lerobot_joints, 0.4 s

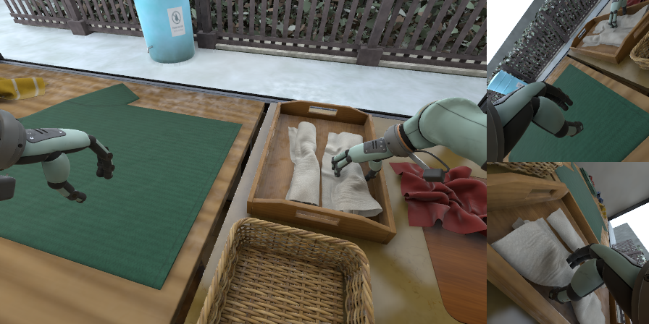R joints 78 70 -54 83 124 -68 -34, 647 -255 27, 16 -7 -98, 28 96 -2, 52, tips 13 7 105, 18 71 105, 3 72 105. L joints 75 89 -29 132 110 -92 74, 495 220 173, 0 0 -100, -94 33 0, 34, tips 13 -16 104, 18 -63 105, 3 -62 105. Torso joints 94. Base. Head 0 24. Camera 269 0 438, 71 0 -70, 0 -100 0
{"right_j1.pos": 78.0, "right_j2.pos": 69.8, "right_j3.pos": -53.8, "right_j4.pos": 83.4, "right_j5.pos": 123.9, "right_j6.pos": -68.4, "right_j7.pos": -34.4, "right_grip.pos": 64, "right_thumb_x.pos": 13.0, "right_thumb_y.pos": 7.0, "right_thumb_z.pos": 104.6, "right_index_x.pos": 17.6, "right_index_y.pos": 71.3, "right_index_z.pos": 105.2, "right_middle_x.pos": 3.5, "right_middle_y.pos": 71.7, "right_middle_z.pos": 105.5, "left_j1.pos": 75.3, "left_j2.pos": 88.8, "left_j3.pos": -29.1, "left_j4.pos": 131.9, "left_j5.pos": 109.7, "left_j6.pos": -91.9, "left_j7.pos": 73.8, "left_grip.pos": 42, "left_thumb_x.pos": 12.7, "left_thumb_y.pos": -16.2, "left_thumb_z.pos": 104.1, "left_index_x.pos": 17.7, "left_index_y.pos": -62.7, "left_index_z.pos": 105.1, "left_middle_x.pos": 3.4, "left_middle_y.pos": -62.5, "left_middle_z.pos": 105.3, "t1.pos": 94.3, "forward.pos": 0.0, "left.pos": 0.0, "turn_left.pos": 0.0, "pan.pos": 0.0, "tilt.pos": 24.1}

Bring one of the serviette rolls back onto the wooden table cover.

{"right_j1.pos": 77.3, "right_j2.pos": 69.9, "right_j3.pos": -53.2, "right_j4.pos": 83.4, "right_j5.pos": 124.2, "right_j6.pos": -67.7, "right_j7.pos": -35.3, "right_grip.pos": 48, "right_thumb_x.pos": 13.0, "right_thumb_y.pos": 13.5, "right_thumb_z.pos": 104.6, "right_index_x.pos": 17.6, "right_index_y.pos": 63.4, "right_index_z.pos": 105.2, "right_middle_x.pos": 3.5, "right_middle_y.pos": 63.8, "right_middle_z.pos": 105.5, "left_j1.pos": 75.3, "left_j2.pos": 88.8, "left_j3.pos": -29.1, "left_j4.pos": 131.9, "left_j5.pos": 109.7, "left_j6.pos": -91.8, "left_j7.pos": 73.8, "left_grip.pos": 42, "left_thumb_x.pos": 12.6, "left_thumb_y.pos": -16.5, "left_thumb_z.pos": 104.3, "left_index_x.pos": 17.7, "left_index_y.pos": -63.3, "left_index_z.pos": 105.4, "left_middle_x.pos": 3.4, "left_middle_y.pos": -62.4, "left_middle_z.pos": 105.4, "t1.pos": 94.3, "forward.pos": 0.0, "left.pos": 0.1, "turn_left.pos": 0.0, "pan.pos": 0.0, "tilt.pos": 24.1}
